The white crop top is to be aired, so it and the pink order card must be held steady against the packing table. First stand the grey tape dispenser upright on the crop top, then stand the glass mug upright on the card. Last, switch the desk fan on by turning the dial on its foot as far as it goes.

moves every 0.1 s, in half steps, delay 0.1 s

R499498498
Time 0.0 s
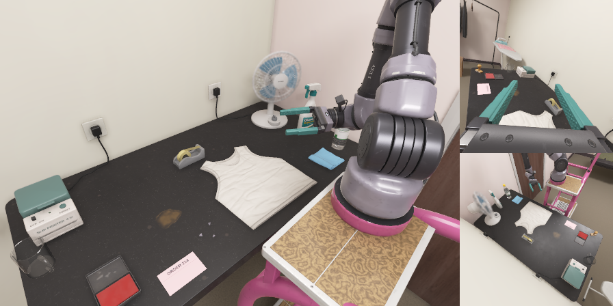C536 R546609438400507493492476597080e614507442

hold
R495502498500496500500
R491508499498490501500
R486516503496482499500e494518519
R481522507495476498500e491524524
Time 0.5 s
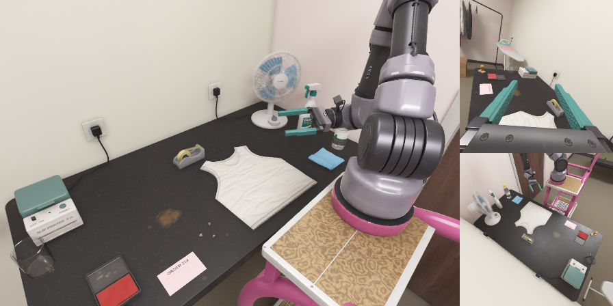C536 R544611439401507487485477596080e613510444

R474530511495470498500e485532530
R467536514494466496500e477540538
R462544519496462493500e473548543
R455552524497458491500e467554545
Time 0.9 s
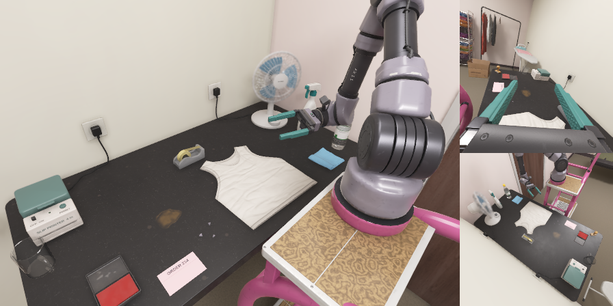C536 R537620443409509459458482589080e609518452

R449558530497456486500e463560547
R438564536500458483500e457564547
R431568545504462482500e452570544
R421570553507466478500e447574542
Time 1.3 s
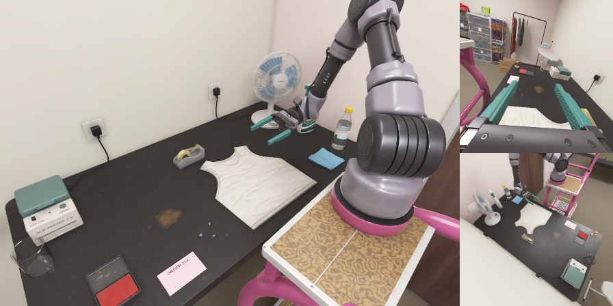C536 R526632450424518437435487575080e600531462

R413570560511470477500e443576538
R404570565515476476500e440578533
R397568569517484475500e440578527
R393562575519492476500e438578523
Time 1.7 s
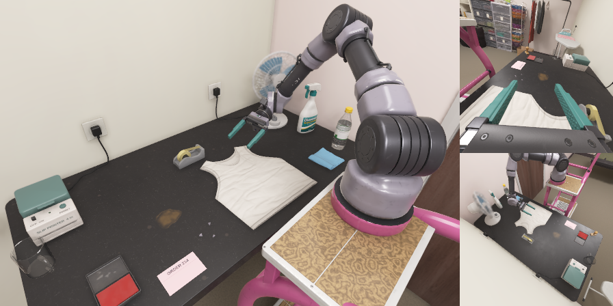C536 R506647463442535427420494560080e587548469

R391558578520498478500e440578516
R395552576520506478500e443574511
R399546575519512481500e445570506
R409538574516516484500e448566503
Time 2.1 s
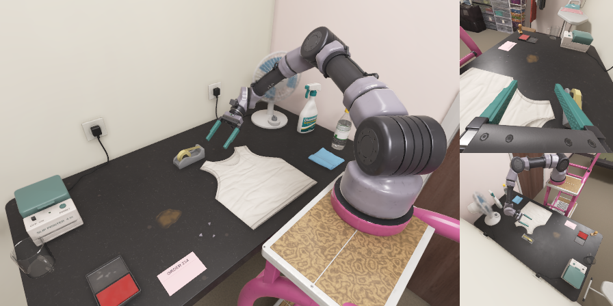C536 R484659479447553433421498561080e575564471

R418534568514518487500e453562499
R430530562513518487500e459554497
R442526554511518488500e465546495
R454520545508518491500e473538495
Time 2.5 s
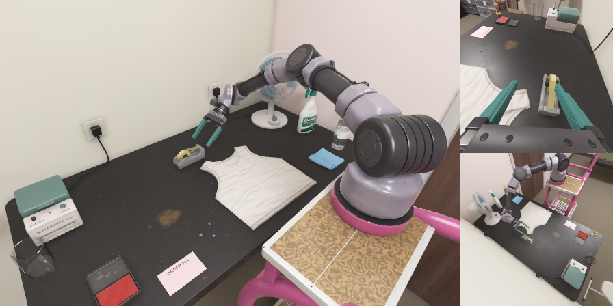C536 R468666494445563445429500571080e565576471

R464514536506516494500e480530496
R477508527505512496500e486520496
R486506515e493512498
R493500504502504499500
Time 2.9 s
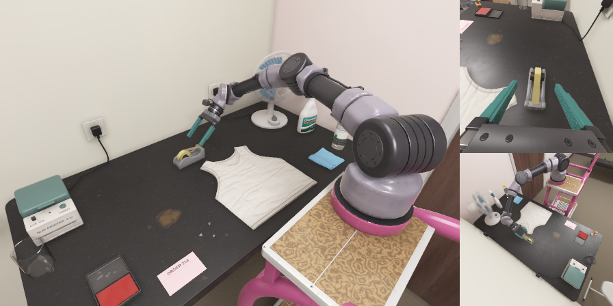C536 R464668499444566451434500575080e561581470

hold
R501496497
hold
hold
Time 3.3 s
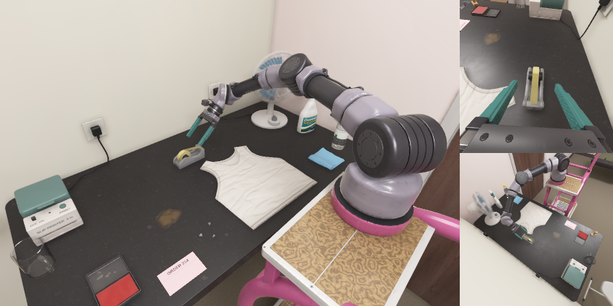C536 R463669499443566451435500576080e562581470

hold
hold
R500494494
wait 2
R499496498
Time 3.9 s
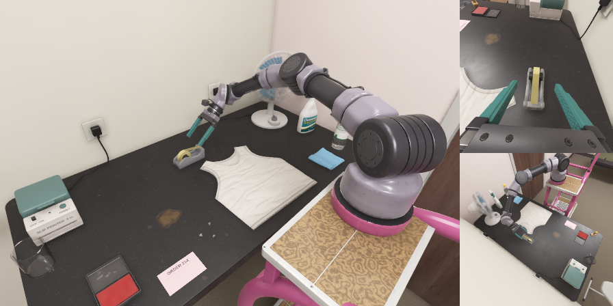C536 R463668499443566451435500576080e562581470

hold
R499500496
R492518488
R483540481
R474560473
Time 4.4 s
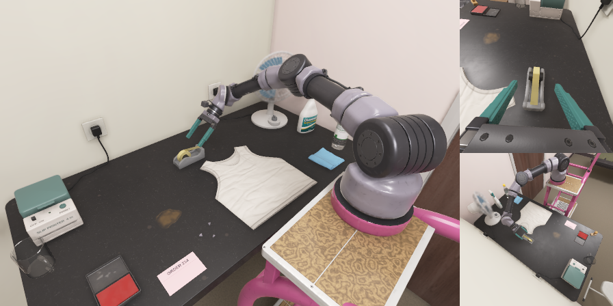C536 R462672497443566451435500576080e560584470

R471568472
R473566471
R478554478
R483538482
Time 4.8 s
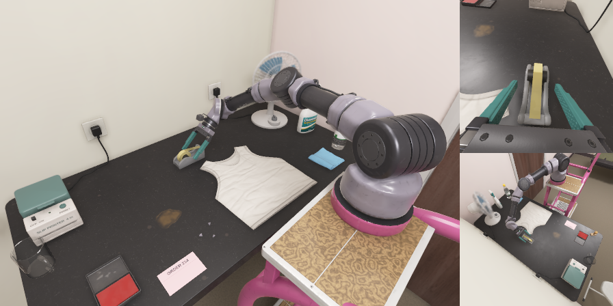C536 R456687491443566451435500576080e554594467

R490524489
R494510494
hold
hold
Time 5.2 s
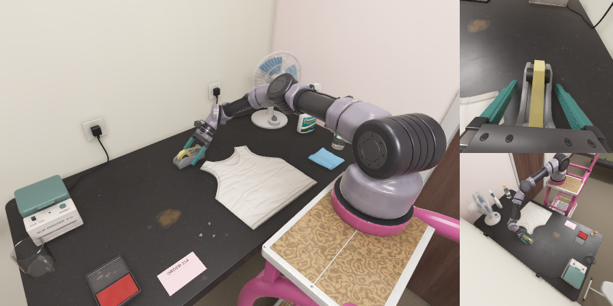C536 R455690490443566451435500576080e552597466

R502496499500500500460
R501496497500500500460
R501498497500500500460
hold
